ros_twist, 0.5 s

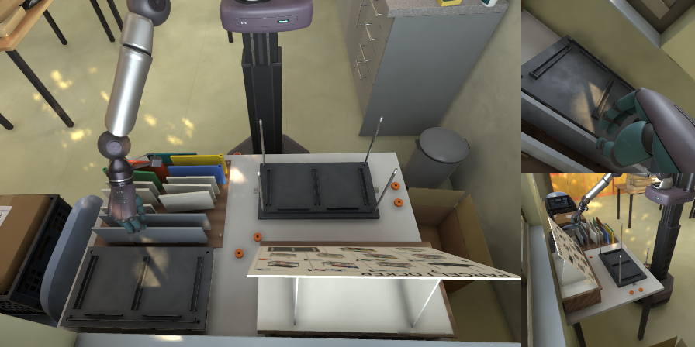R 682 -327 148, -1 1 -100, 100 1 -1, 10, tips 15 35 124, 23 60 125, 6 60 125, -10 40 66, -22 39 59. Base. Camera 1058 71 917, -57 -6 -82, -3 100 -6

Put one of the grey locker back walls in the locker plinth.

twist: {linear: {x: 0.001, y: -0.003, z: -0.014}, angular: {x: -0.01, y: -0.01, z: 0.00}}
gripper: {position: 0.014}
thumb: {thumb_x: 0.000, thumb_y: 0.000, thumb_z: 0.000}
index: {index_x: 0.000, index_y: 0.000, index_z: 0.000}
middle: {middle_x: 0.000, middle_y: 0.000, middle_z: 0.000}
ring: {ring_x: 0.000, ring_y: 0.000, ring_z: 0.000}
little: {little_x: 0.000, little_y: 0.000, little_z: 0.000}
cmd_vel: {linear: {x: 0.000, y: 0.000}, angular: {z: 0.000}}
